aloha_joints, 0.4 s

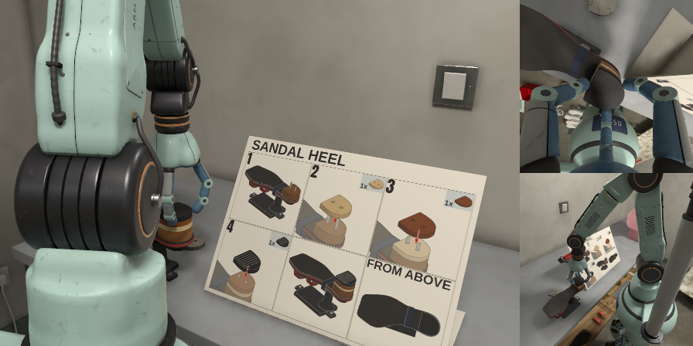R joints -10 7 134 -2 33 122, 322 58 147, 0 0 -100, -34 -94 0, 56, tips 0 -36 146, 31 18 146, -31 18 146. Torso joints 309. Base. Camera -429 -278 497, 92 22 -32, 24 -97 1
[-0.180, 0.123, 2.342, -0.039, 0.585, 2.132, 0.39, 0.000, -0.036, 0.146, 0.031, 0.018, 0.146, -0.031, 0.018, 0.146, 0.309, 0.000, 0.000, 0.000]

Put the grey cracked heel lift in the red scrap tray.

[-0.181, 0.092, 2.309, -0.036, 0.648, 2.103, 0.44, 0.000, -0.039, 0.146, 0.034, 0.019, 0.146, -0.034, 0.020, 0.146, 0.309, 0.000, 0.000, 0.000]
